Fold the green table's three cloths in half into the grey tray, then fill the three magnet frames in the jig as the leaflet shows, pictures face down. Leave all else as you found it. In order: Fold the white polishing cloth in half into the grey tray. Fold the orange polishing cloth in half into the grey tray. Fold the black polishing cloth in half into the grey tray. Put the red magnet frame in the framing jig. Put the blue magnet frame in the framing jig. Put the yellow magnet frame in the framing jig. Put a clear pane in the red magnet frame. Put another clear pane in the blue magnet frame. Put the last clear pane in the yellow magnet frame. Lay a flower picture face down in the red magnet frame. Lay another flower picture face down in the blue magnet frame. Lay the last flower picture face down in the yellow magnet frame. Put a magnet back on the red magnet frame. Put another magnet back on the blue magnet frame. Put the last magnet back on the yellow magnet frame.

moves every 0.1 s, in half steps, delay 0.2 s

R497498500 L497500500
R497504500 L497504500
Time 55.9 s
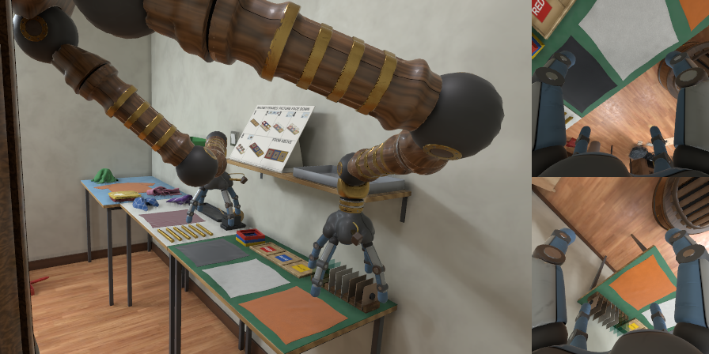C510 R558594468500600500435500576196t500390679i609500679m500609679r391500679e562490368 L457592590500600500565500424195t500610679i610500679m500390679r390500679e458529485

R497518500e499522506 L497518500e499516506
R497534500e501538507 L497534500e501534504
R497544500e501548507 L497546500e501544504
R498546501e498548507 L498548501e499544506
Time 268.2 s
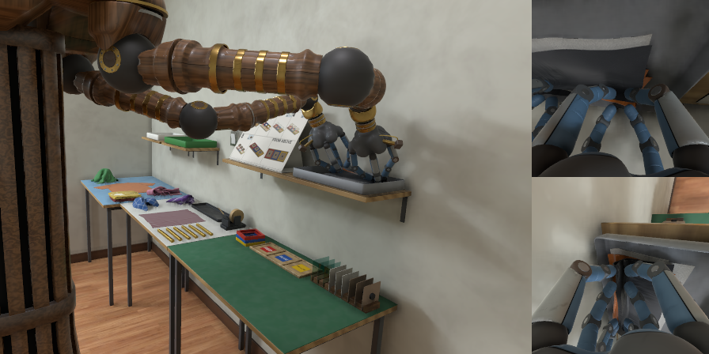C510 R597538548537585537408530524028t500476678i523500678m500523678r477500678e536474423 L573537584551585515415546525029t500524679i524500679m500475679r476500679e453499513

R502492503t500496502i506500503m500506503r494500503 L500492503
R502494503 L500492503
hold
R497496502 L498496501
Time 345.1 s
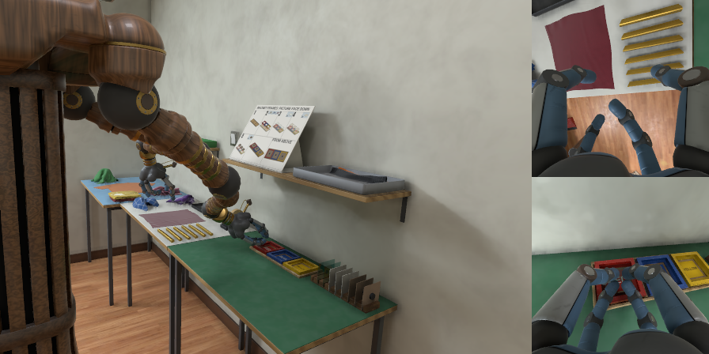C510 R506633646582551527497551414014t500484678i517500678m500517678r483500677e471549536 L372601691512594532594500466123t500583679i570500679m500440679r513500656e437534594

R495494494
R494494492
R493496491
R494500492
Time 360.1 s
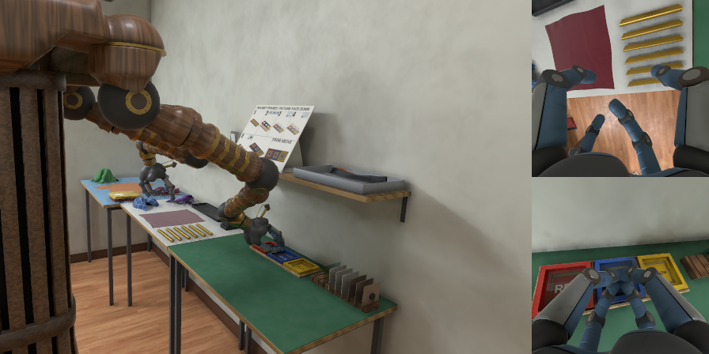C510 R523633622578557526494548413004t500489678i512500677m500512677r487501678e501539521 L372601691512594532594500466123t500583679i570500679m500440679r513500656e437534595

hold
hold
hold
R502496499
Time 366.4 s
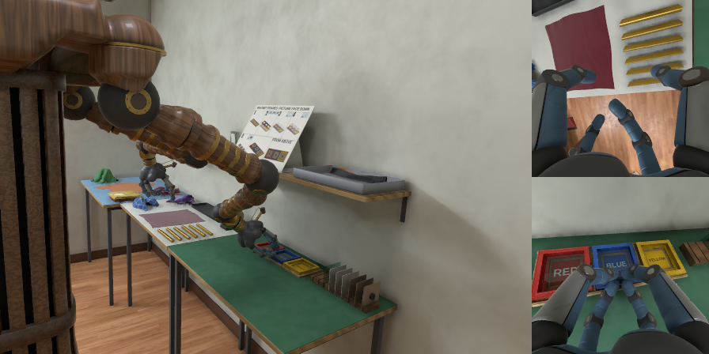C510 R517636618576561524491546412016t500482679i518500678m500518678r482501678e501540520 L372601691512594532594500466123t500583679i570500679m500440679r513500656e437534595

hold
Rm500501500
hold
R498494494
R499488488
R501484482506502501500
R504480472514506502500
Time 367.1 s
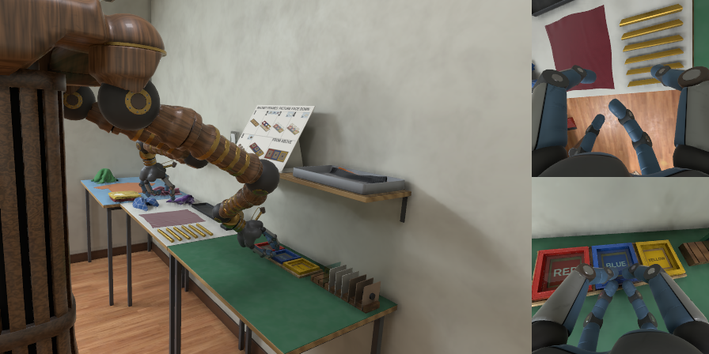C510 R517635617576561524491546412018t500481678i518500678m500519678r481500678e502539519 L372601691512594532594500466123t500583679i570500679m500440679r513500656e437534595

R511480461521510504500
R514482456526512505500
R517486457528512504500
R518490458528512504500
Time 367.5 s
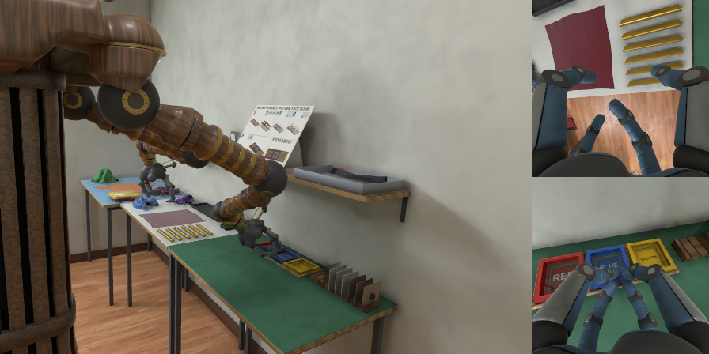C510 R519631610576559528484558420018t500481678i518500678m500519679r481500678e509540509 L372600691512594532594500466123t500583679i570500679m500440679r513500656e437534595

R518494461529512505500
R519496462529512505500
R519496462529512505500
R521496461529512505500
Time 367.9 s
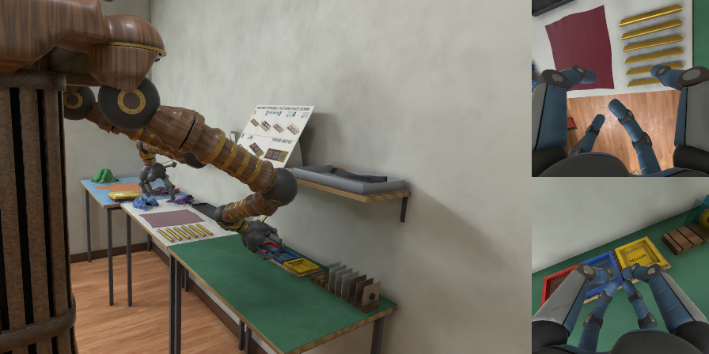C510 R522630603576556533475572435018t500481678i518500678m500519679r481500678e513543500 L372601691512594532594500466123t500583679i570500679m500440679r513500656e437534595

R519498460526512505500
R521498461526512505500e509516453
R521498461529512505500
R521498461529512505500
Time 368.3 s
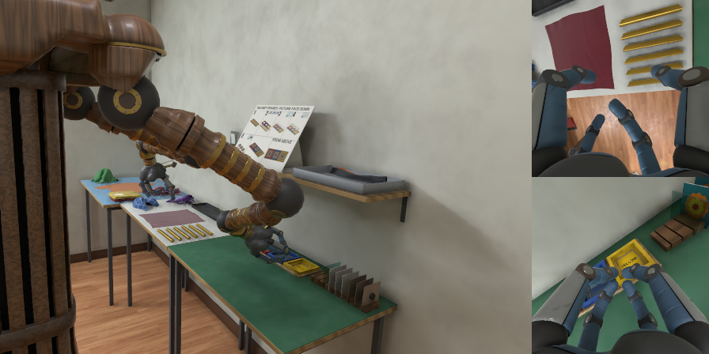C510 R527629594577551538466583456018t500481678i518500678m500519679r481500678e517548484 L372600691512594532594500466123t500583679i570500679m500440679r513500656e437534595

R519500460529512505500
R522500460528514504500
R522502460528514504500
R522502460529512505500
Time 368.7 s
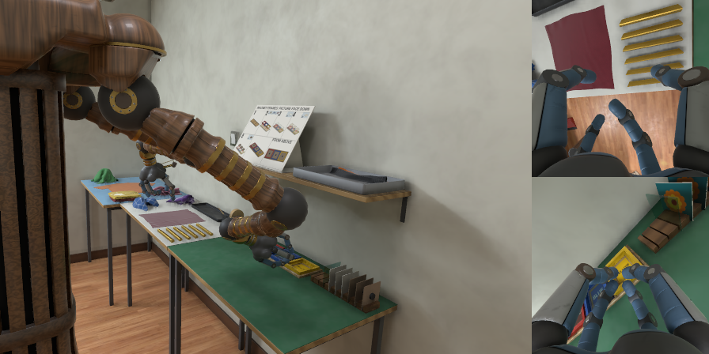C510 R532629586579546541459589480018t500481678i518500678m500519679r481500678e518553472 L372600691512594532594500466123t500583679i570500679m500440679r513500656e437534595

R521504458529512505500
R522504457528512504500
R522506457528512504500
R523506457529512505500
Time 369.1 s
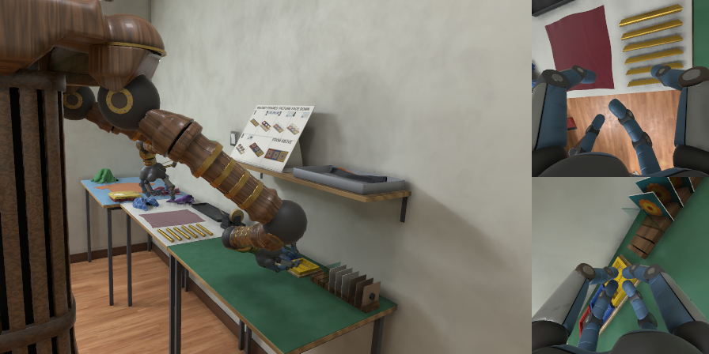C510 R538630577581540543454589503018t500481678i518500678m500519679r481500678e516558459 L372600691512594532594500466123t500583679i570500679m500440679r513500656e437534595

R525506458529512505500
R524506456529512505500
R524508456528512504500
R525506458528512504500
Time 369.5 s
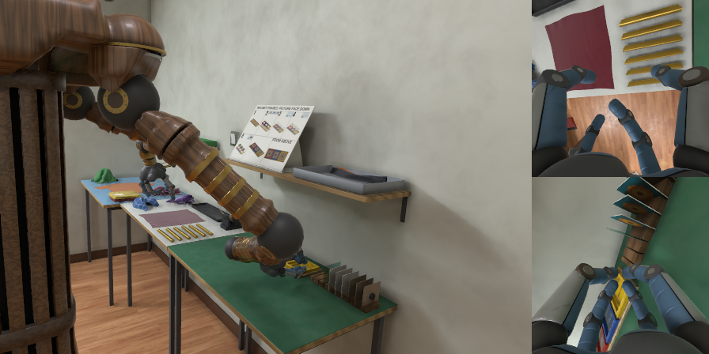C510 R543631568583534544452583527018t500481678i518500678m500519679r481500678e513562447 L373600691512594532594500466123t500583679i570500679m500440679r513500656e437534595

R525508458529512505500
R528508455528512506500
R532508463524510504500
R534510479514508502500
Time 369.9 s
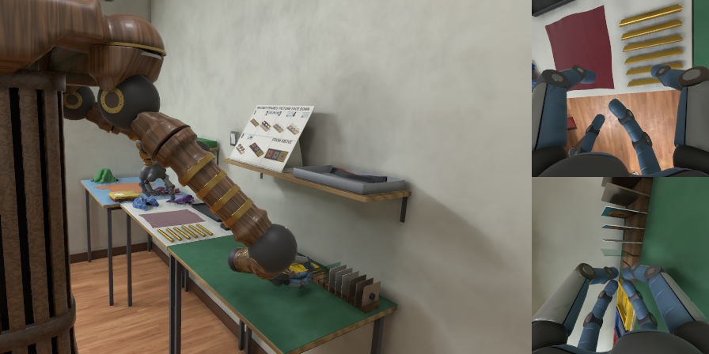C510 R549633558586528542452573549018t500481678i518500678m500519679r481500678e508566438 L373600691512594532594500466123t500583679i570500679m500440679r513500656e437534595

R532508493507504499500
R522504503503502500500
R516500508
R513498510500500500500
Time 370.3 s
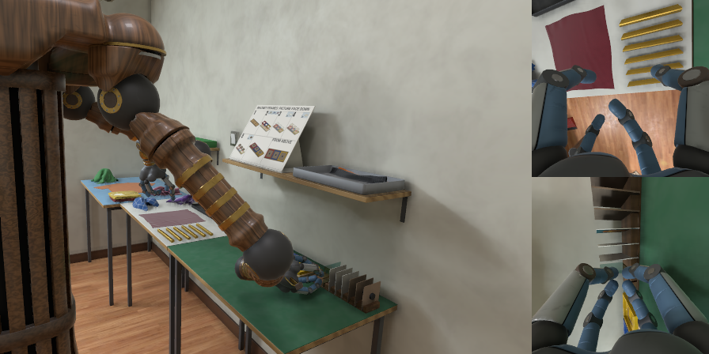C510 R556635556587526541453568556018t500481678i518500678m500519679r481500678e507567436 L373600691511594532594500466123t500583679i570500679m500440679r513500656e437534595

R512498509
R513498507
R513496507
R511496507
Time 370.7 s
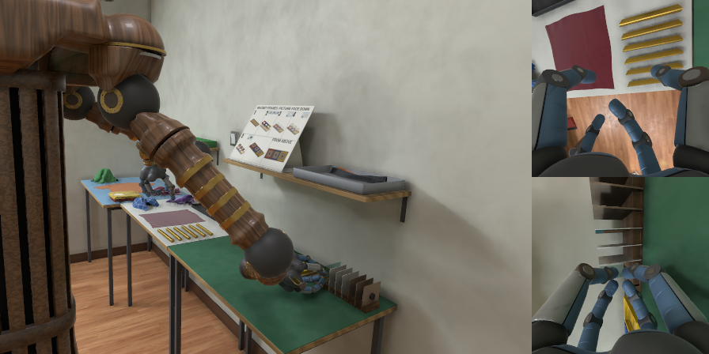C510 R559635558587526541453568556018t500481678i518500678m500519679r481500678e508567438 L373600691511594532594500466123t500583679i570500679m500440679r513500656e437534595

R506498505
R505498504
R505498504
hold
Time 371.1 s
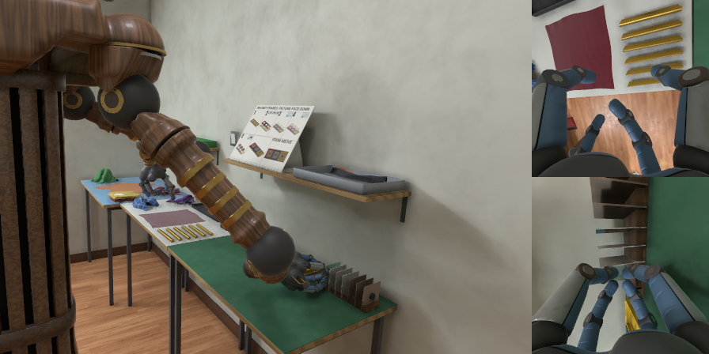C510 R561635560587526541453568556018t500481678i518500678m500519679r481500678e508567439 L373600691511594532594500466123t500583679i570500679m500440679r513500656e437534595

R500498500
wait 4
R498498501
hold
hold
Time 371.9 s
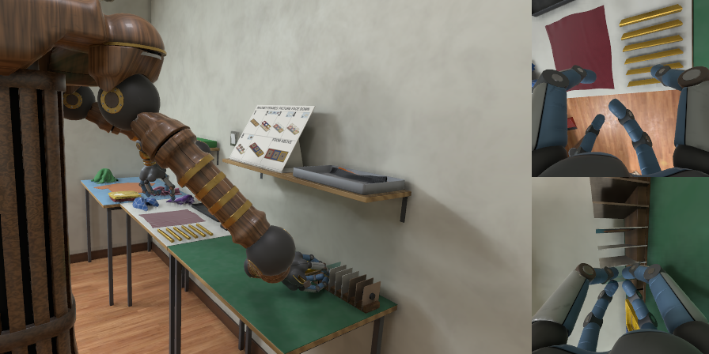C510 R562635560587526541453568556018t500481678i518500678m500519679r481500678e508566440 L373600691511594532594500466123t500583679i570500679m500440679r513500656e437534595

hold
R497498500500498500500t500504500i496500500m500496500r504500500
R499498498500496500500
R500498497500494500500t500504500i496500500m500495500r504500500e510488500
R499498496500492500500t500504500i495500500m500495500r505500500
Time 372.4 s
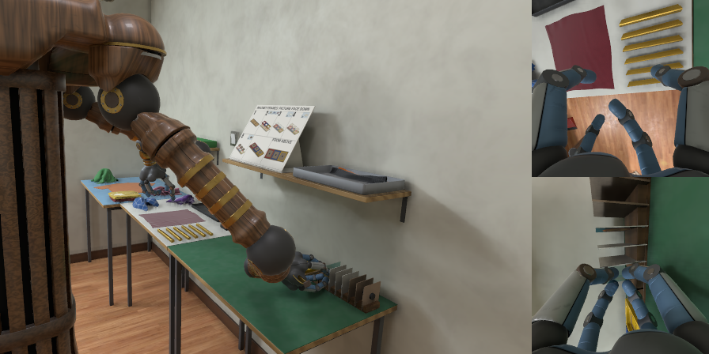C510 R562635561587526542453568555013t500484679i516500679m500517679r483500679e509566440 L373600691511594532594500466123t500583679i570500679m500440679r513500656e437534595

R499498498500490500500t500504500i501500500m500495500r500501500
R500498497500490500500t500499500m500495500
R500498497500490500500t500503498i494501497m500495497r506499497
R500500497500490500500t500508495i487501494m501489492r513499493
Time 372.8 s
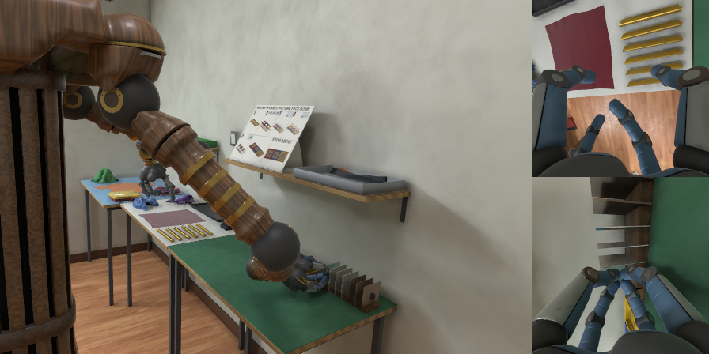C510 R562635560584526547449569552007t500487679i515499679m499513680r485501679e511564438 L373600691511594532594500466123t500583679i570500679m500440679r513500656e437534595

R500498497500492500500t500513493i482501490m501484489r518500490
Rt500512493m501484489r517500490
hold
hold
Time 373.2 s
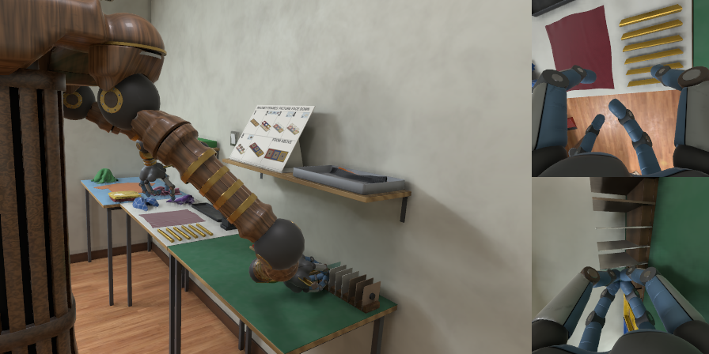C510 R562635560581526552446569549004t500488678i512499678m499512678r488501678e513561435 L373600691511594532594500466123t500583679i570500679m500440679r513500656e437534595

Rr516499491
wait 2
R497490500
R496480498
R493466498
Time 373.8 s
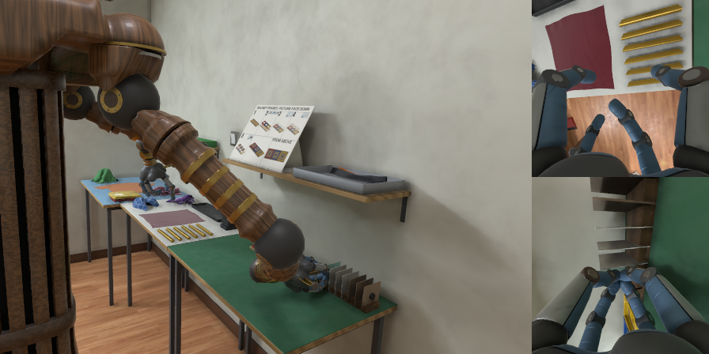C510 R562635560581526553446568549004t500488678i512499677m499512678r488501678e513561435 L373600691511594532594500466123t500583679i570500679m500440679r513500656e437534595

R490458500499498498500
R481456515492496496500
R471458528484494495500
R464470538477492493500
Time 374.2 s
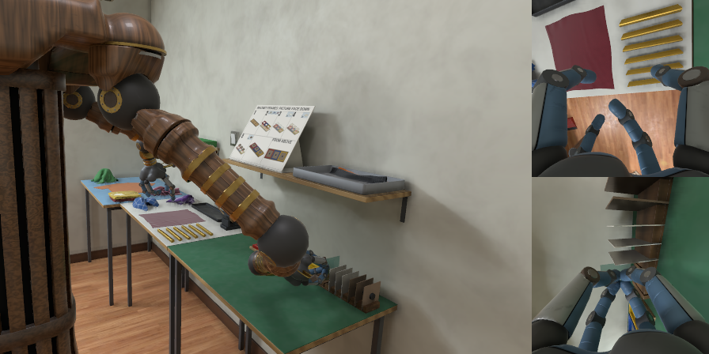C510 R560626561581527553446570546004t500488678i512499677m499512678r488501678e515557433 L373600691511594532594500466123t500583679i570500679m500440679r513500656e437534595

R467480539473492491500 L497500500
R472488532470490490500
R480488526470490490500e528464549
R483490521471490492500
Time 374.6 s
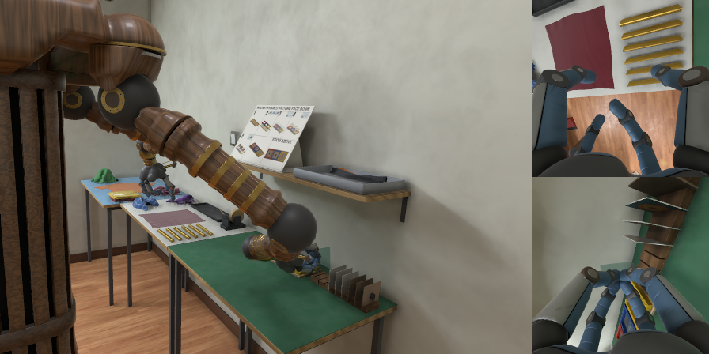C510 R554622568579532553448580530004t500488678i512499677m499512678r488501678e519553440 L372600691511594532594500466123t500583679i570500679m500440679r513500656e437534595

R485492519471490492500r516498491
R486494518471490492500
R489496516468490492500
R491494515468492492500
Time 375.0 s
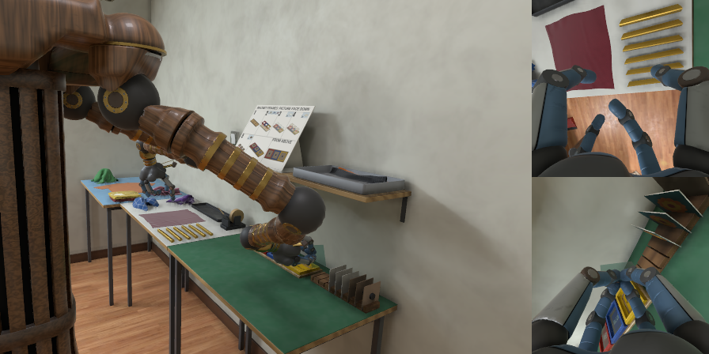C510 R550621574577539550453588504004t500488678i512499677m499512678r488501678e526544452 L372600691511594532594500466123t500583679i570500679m500440679r513500656e437534595

R490494513471492492500
R490496513471490492500
R491496515471490492500
R491496515471490492500
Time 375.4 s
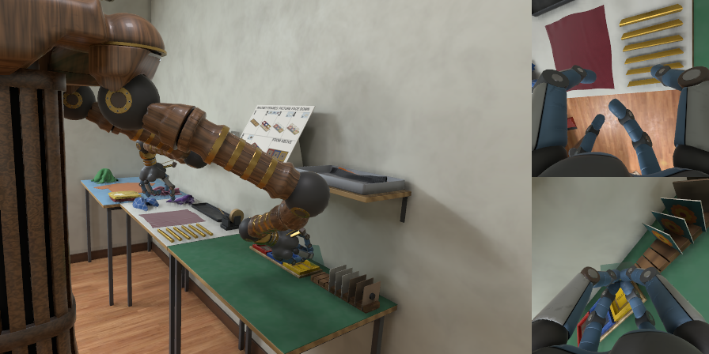C510 R548621576577544547458589483004t500488678i512499677m500512678r488501678e528538459 L372600691511594532594500466123t500583679i570500679m500440679r513500656e437534595

R491496515470490490500
R489498516468490492500
R491498517469492493500i486501492r516497490
R490498520471492492500
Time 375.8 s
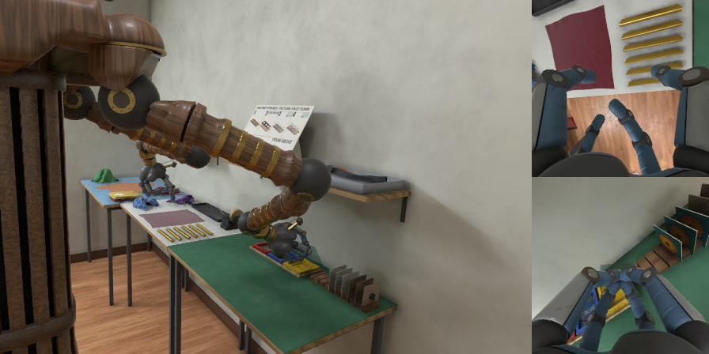C510 R546620580576550541468584457004t500488678i512499677m500512678r488501678e530529472 L372600691511594532594500466123t500583679i570500679m500440679r513500656e437534595

R489500521470490490500
R489502521470490490500
R490502523471492492500
R487504525469492493500
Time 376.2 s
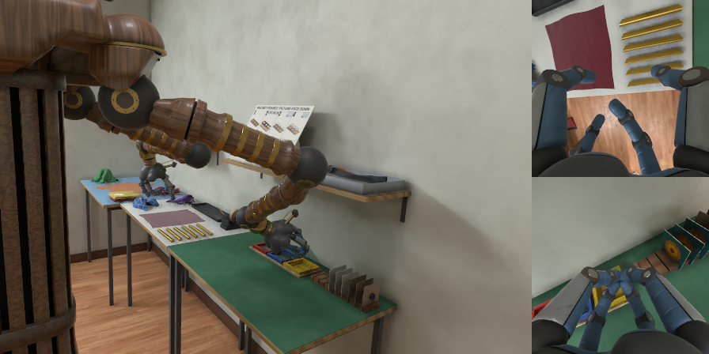C510 R544621585577553535477574437004t500488678i512499678m500512678r488501678e529524484 L372600691511594532594500466123t500583679i570500679m500440679r513500656e437534595

R485508529469490493500
R484512535471490492500
R485516537471490492500
R486520534477492493500
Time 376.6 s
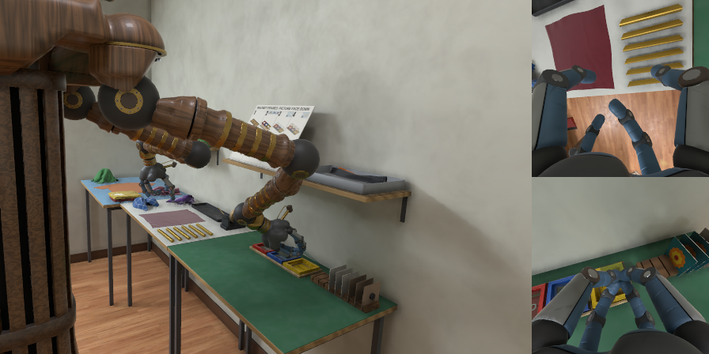C510 R542623591578556528487559420004t500488678i512499678m500512678r488501678e524521498 L372600691511594532594500466123t500583679i570500679m500440679r513500656e437534595

R488524530484494495500
R490522520490496497500
R493514511496498498500t499510494i485502492m500484491
R497508502
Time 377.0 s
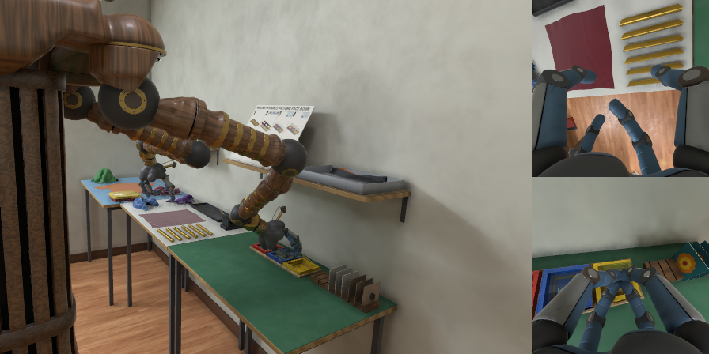C510 R539628598579556524493548412004t500488678i512499678m500512678r488501678e519523507 L372601691511594532594500466123t500583679i570500679m500440679r513500656e437534595

hold
hold
hold
hold
hold
